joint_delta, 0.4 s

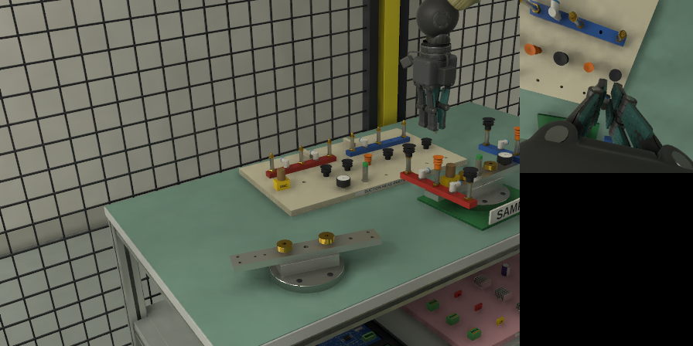R joints 135 35 16 106 -55 -45 62, 718 -347 94, 0 1 -100, -50 -86 0, 10. Torso joints 642. Base. Camera 298 936 570, 53 -75 -41, -83 -55 -7

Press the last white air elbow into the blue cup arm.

R438490550368544439433490 B500500500
